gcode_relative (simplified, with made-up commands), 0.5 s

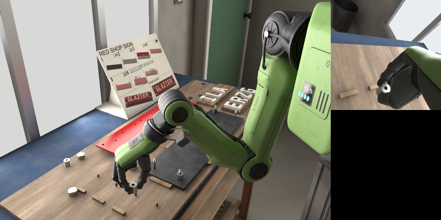R 440 -159 95, 0 0 -100, 100 -2 0, 10, tips 14 33 125, 25 57 126, 6 58 125, -10 43 55. Base. Camera 498 387 579, -22 -86 -45, -97 24 1

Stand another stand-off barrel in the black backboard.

G91 G1 X-0.2 Y0.2 Z0.6 A0.0 B0.0 C0.0 S0.0
M100 (thumb) 1.5 0.7 -0.2
M100 (base) 0.0 0.0 -2.9
